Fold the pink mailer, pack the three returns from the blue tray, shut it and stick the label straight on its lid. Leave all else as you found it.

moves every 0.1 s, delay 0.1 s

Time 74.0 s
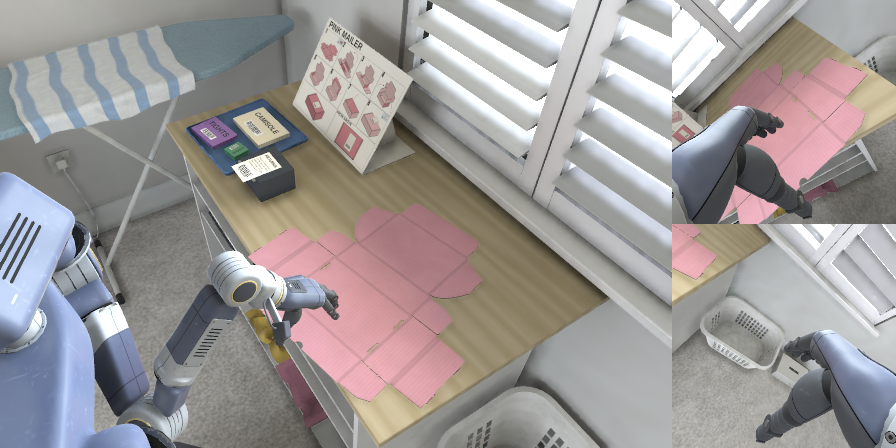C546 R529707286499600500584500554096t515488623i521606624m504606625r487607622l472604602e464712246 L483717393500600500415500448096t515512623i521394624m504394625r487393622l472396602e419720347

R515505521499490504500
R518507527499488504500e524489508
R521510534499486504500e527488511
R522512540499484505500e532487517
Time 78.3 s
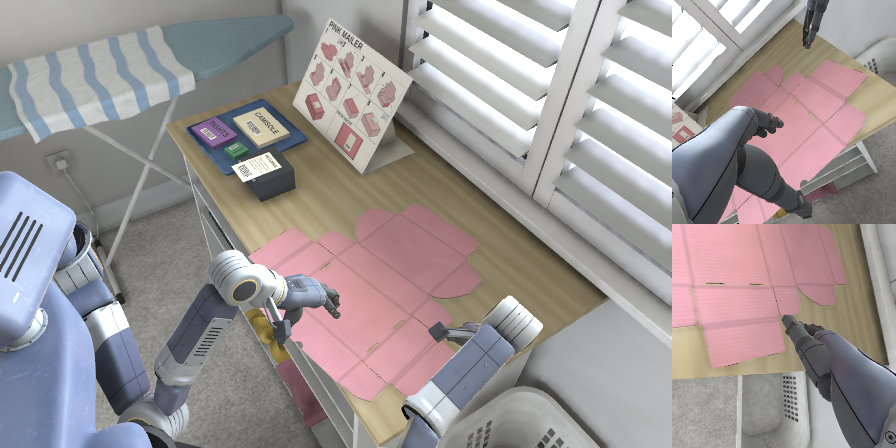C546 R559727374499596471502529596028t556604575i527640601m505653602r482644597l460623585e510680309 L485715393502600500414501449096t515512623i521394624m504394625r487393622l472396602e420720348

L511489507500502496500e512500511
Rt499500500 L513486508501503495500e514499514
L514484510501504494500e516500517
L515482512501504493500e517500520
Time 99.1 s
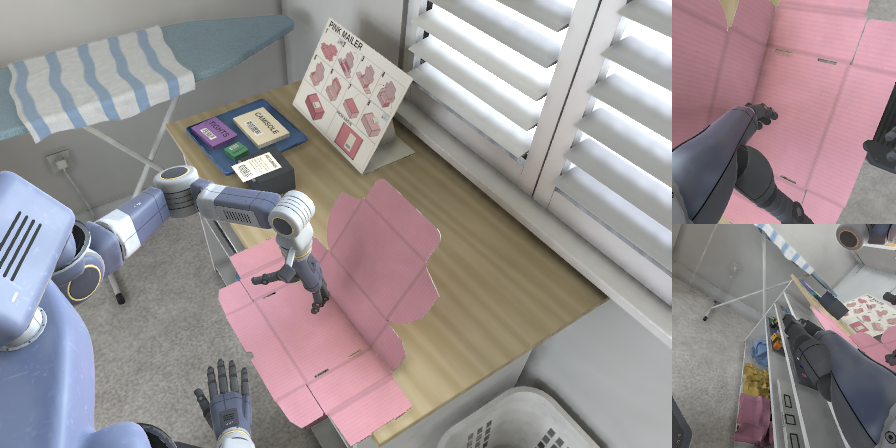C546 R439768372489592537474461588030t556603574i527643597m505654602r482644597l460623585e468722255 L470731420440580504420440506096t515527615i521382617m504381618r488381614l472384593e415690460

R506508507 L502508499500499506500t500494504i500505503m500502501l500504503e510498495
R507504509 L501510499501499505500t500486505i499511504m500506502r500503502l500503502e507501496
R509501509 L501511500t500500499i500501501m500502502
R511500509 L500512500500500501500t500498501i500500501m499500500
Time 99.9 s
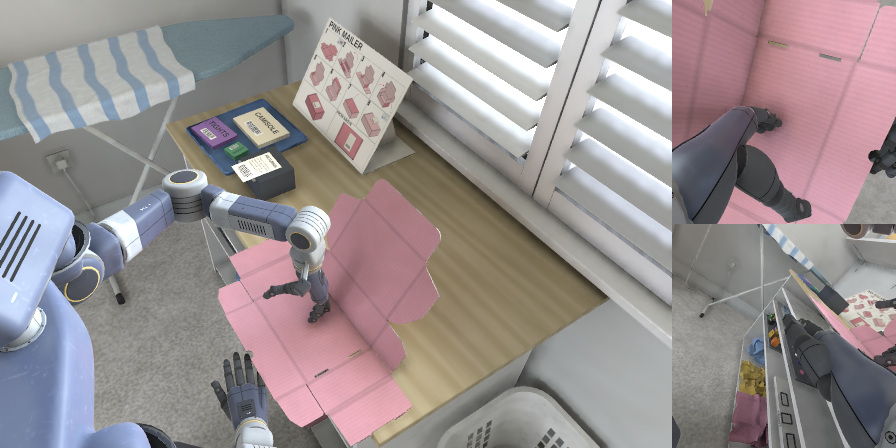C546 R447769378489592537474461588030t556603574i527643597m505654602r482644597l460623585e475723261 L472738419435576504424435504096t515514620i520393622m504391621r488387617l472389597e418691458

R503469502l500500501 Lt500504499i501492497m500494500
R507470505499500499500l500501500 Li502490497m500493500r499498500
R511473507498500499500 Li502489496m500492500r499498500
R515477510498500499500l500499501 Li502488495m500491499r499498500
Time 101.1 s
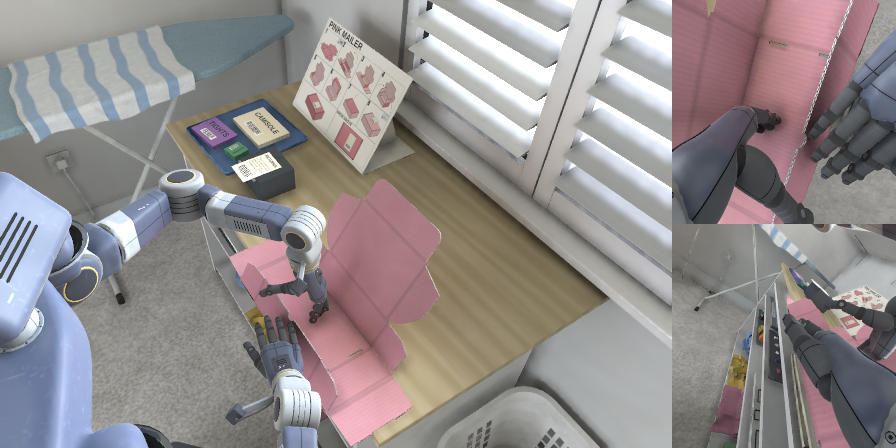C546 R466752389491595530472469591030t556603574i527643597m505654602r482644597l462625583e488720275 L471738420440580504420440504096t515519619i521386621m505389622r487385618l472389597e412693460

R507509503l494499500 L488517500499500487500i502489492
R506507502 L489515500499500492500i501493494m499485497e475512505
L493512500499500499500i500499499m499484497
R500500498 Li499505502
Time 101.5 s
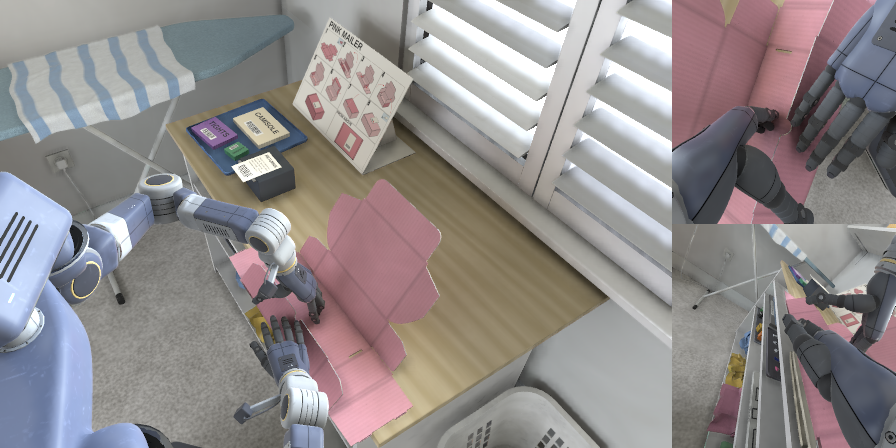C546 R467754391491595530472468590030t556603574i527643597m505654602r482644597l460625582e488720276 L468742420460592503408460505096t515519619i523378616m504389621r488386618l472389597e401698463

R493494494 Li499505502m499485497
R488491490l497498502 Li499502500m499484497
R484492488 Li499499499
R480497484l498498502 Lm499483497
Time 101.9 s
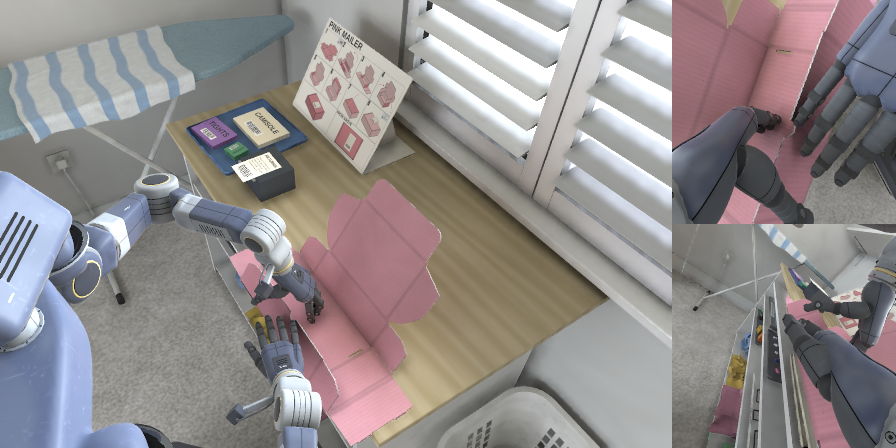C546 R463750388491595530472468591030t556603574i527643597m505654602r482644597l458624583e486720273 L468742420461592503408461505096t515519619i521387621m504389621r488386618l472389597e401698463

R475502478l499498503
R479497471499502502500l500498503 Lm499482497
R492483466498504505500l502499502
R505473467498506507500l503501499 Lm499482496
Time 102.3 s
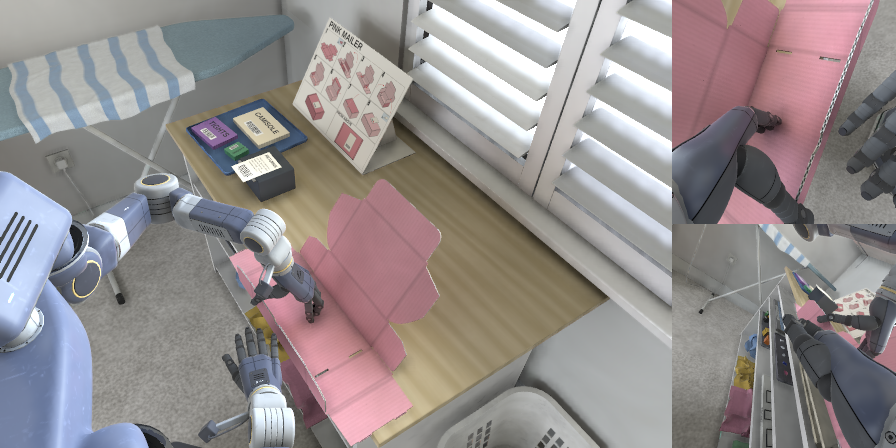C546 R454748377490595530475468592030t556603574i527643597m505654602r482644597l457622586e479718261 L468742420461592503408461505096t516520619i521388622m504388621r488386618l472389597e401698463

R514471472497507509500 L498510500
R521471479497509511500 Lm499482495
R528470486497510512500l501501499
R535471490497510512500l500502498 Lm499481495
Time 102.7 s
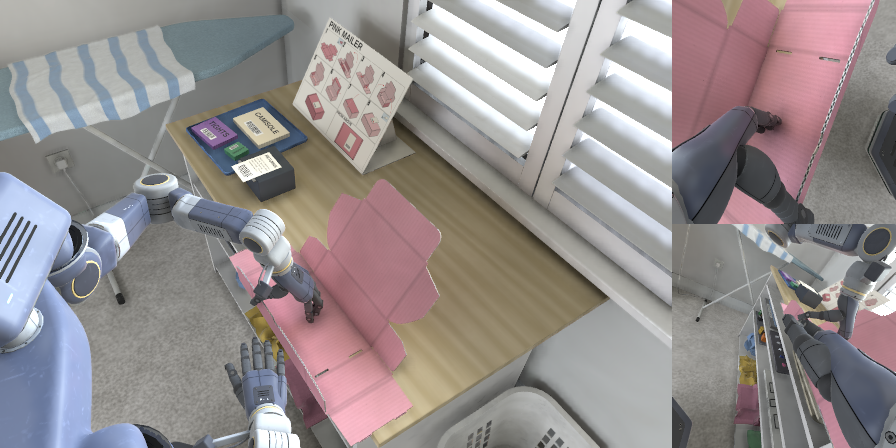C546 R460735365480594529491469595030t556603574i527643597m505654602r482644597l460622587e475707249 L468742420461592503408461505096t516520619i521388622m504388622r488386618l472389597e400698463

R540474492497510512500
R542478493497510512500l500502498 Lt499500500
R544482493498509511500
R546486493498509510500e507491501
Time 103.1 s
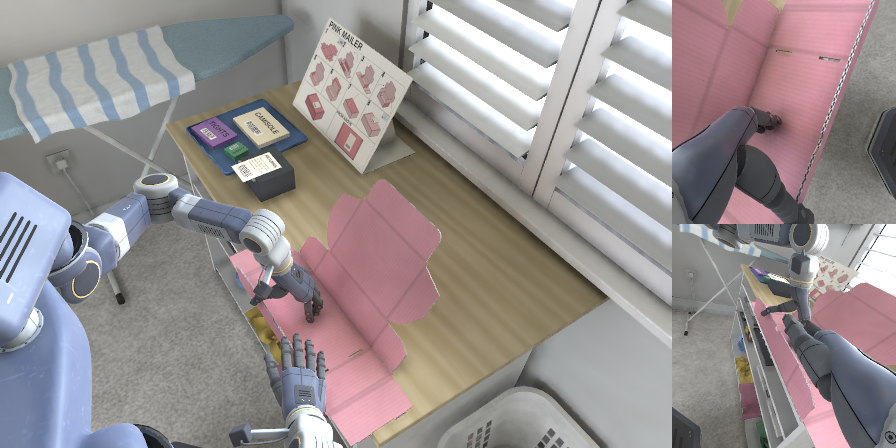C546 R477724361468590529511473596030t556603574i527643597m505654602r482644597l460624585e476703248 L468741420461592503408461505096t515520619i521388622m504388621r488386618l472389597e400698463

R547490493498509509500e509490502 Lt499499500m499481494
R537494495498506507500
R517498498 Lm500480494
hold
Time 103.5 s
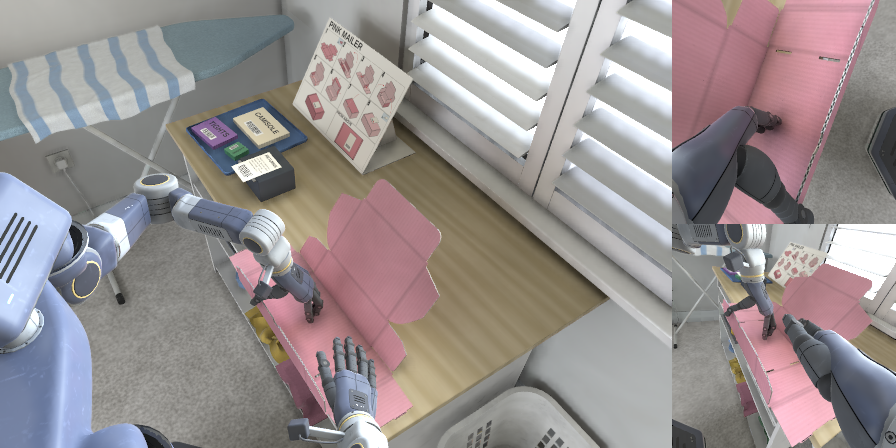C546 R494719358461586531524477594030t556603574i527643597m505654602r482644597l460624585e479701249 L468742420461592503408461505096t515519619i521388622m504388621r488386618l472389597e400698463

R500501501
hold
Rt503498500i499499500l499501498
Rt523479509i498496503m500499500r500500501l500501498
Rt529447525i496493506m500490505r502496503l501502498 Lt498500500
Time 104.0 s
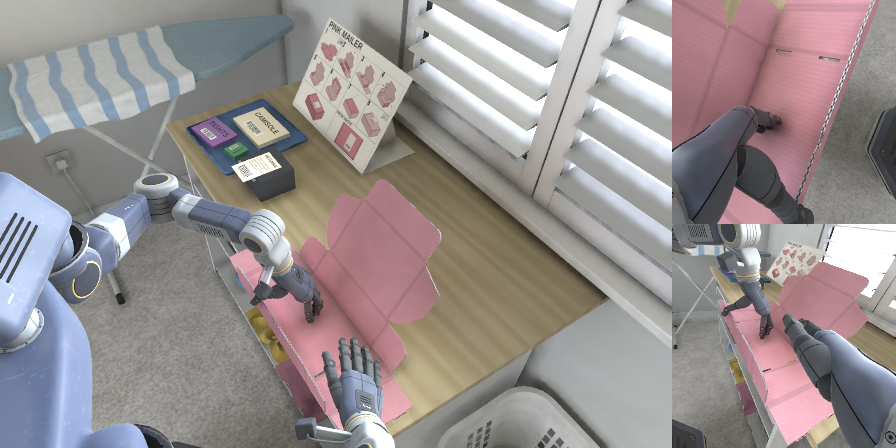C546 R494719358461587531524477594031t558602575i527642598m505654602r482645597l460623585e479701249 L468742420461592503408461505096t515519619i521388622m504388621r488386618l472389597e400698463

Rt508416537i495490508m500482506r503492505l505502498
Rt464401530i496491506m499482503r504492504l507502498
Rt435413508m499491500r503492503l507501499
Rt445447493m500495499r502494502
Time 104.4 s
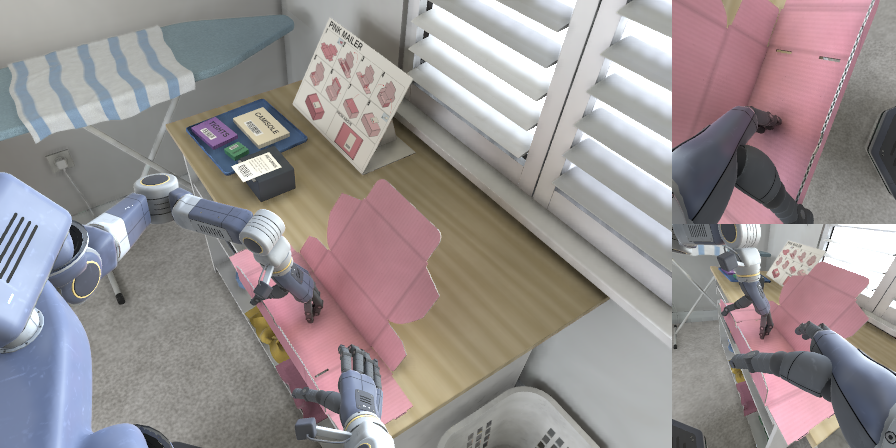C546 R494719358461587531524477594096t559502617i521631607m504633608r486636603l466625584e479701249 L468742420461592503408461505096t515520619i521388622m504388621r488386618l472389597e401698463

Rt470475489
Rt492491492m500498500 Lt499500500
Rt495497496
R512501504500502502500t499506505i500491507m500492507r500492507l502494507 Lm500480494
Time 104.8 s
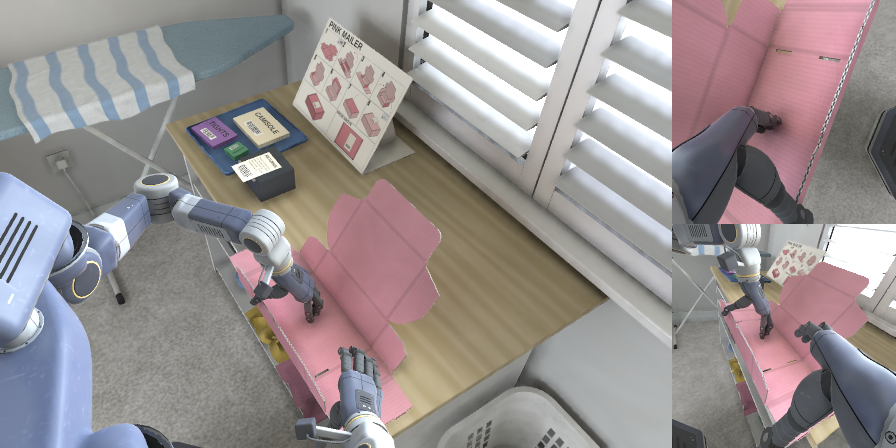C546 R494719358461587531524477594096t517464607i521630607m504630608r487631604l469625583e479701249 L468742420461592503408461504096t515520619i521388622m504388621r488386618l472389597e401698463

R531501511499505505500t499512509i500488510m500488510r500488510l503491510
R544503516498507507500t500511508i500488509m500489509r500488510l502492509e525492520
R547505518498507508500t500508506i500495504m500495504r500495504l501496504e526492523
R545508520498508509500t500505503i500496503m500496503r500496503l500496504e523497525 Lt500499501
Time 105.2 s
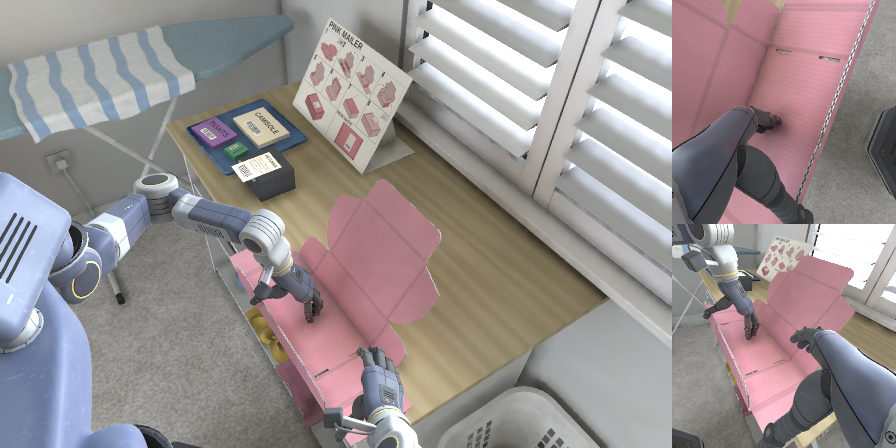C546 R508720362456584533533481593096t515475615i521618617m504619618r488619615l472616593e488699257 L468742420461592503408461504096t515520619i521388622m504387621r488386618l472389597e401698463

R543512521498509510500t500504503i500496502m500498501e521499527
R539517521498510511500t500493496i500498502m500498502e518500526
R532521521497512512500t500498499m500499501r500499500
R520526519497512511500t500501500 Lt499497501
